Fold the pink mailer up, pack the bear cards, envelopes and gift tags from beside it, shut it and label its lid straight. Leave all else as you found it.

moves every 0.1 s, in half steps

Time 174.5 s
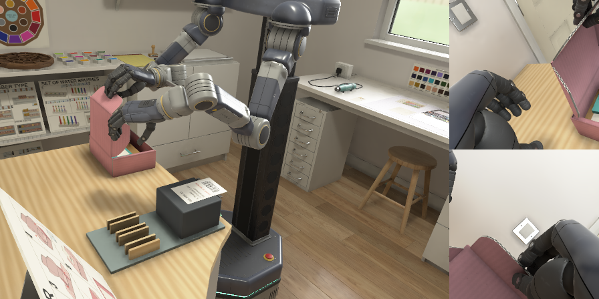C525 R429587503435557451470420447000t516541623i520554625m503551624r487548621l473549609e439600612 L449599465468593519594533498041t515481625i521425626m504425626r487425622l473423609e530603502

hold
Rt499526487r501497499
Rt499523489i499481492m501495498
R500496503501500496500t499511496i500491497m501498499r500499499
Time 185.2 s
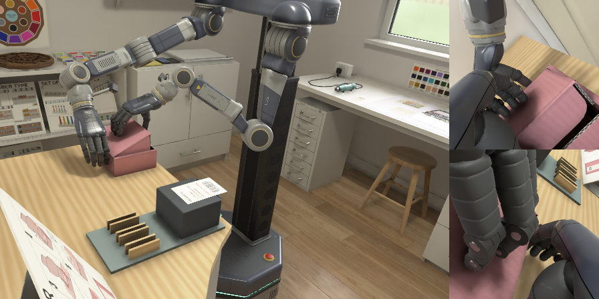C525 R419631495504600503557500418073t515503624i522591625m504591625r487592622l472593608e432571583 L438619515480598491590521538065t515492625i521412625m504412625r487419622l473416609e538617529

L514506514508500483500t500498500i500504500
L510508510508500477500t500498500i500503500
L504512507510502473500i500504500
L501514504513502473500t500493500i500506500m501505500
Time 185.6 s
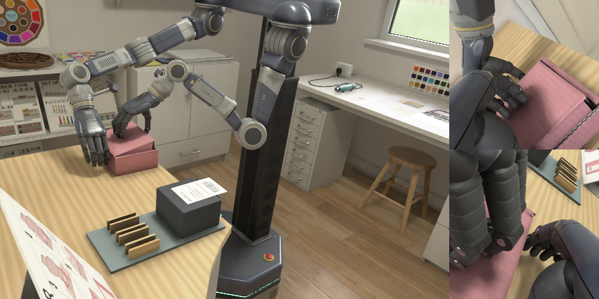C525 R419631495504600503557500418073t515503624i521591626m504591625r487592622l472593608e432571583 L440620516495600497592505539067t516493624i521412625m503411625r487419622l473416609e532614525

L500512503513500473500
L501512504513500473500m501505500r500501500l500501500
R500480500 L500498503508500480500m500504500r500497500
R497450497 L503474503t499505500i500499501m500500501r500494500l500497501
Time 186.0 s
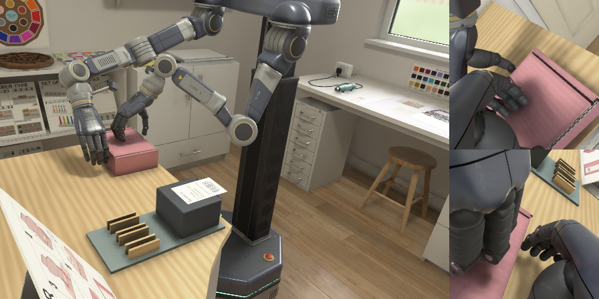C525 R419628495504600503557500418073t515503624i521591626m504591625r487592622l472593608e432571583 L440620517510599504592489539056t516487625i521417625m504415625r487417622l473417609e524610521

R494430497e487462496 L503452500501500496500i500497500
R497424497 L503446503
R499442499 L501458504m500499500l500498499
R501474501
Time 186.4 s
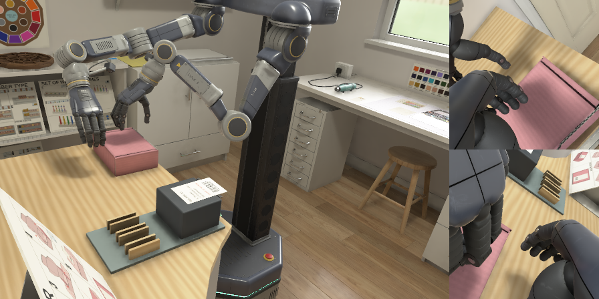C525 R418615494504600503557500418073t515503624i521591626m504591625r487592622l472593608e429564583 L440610517511599504591488539064t515493625i521413625m504413626r487413622l473413609e518606518

L501496499
Ll500499500
Ll500500501
Ll500500501
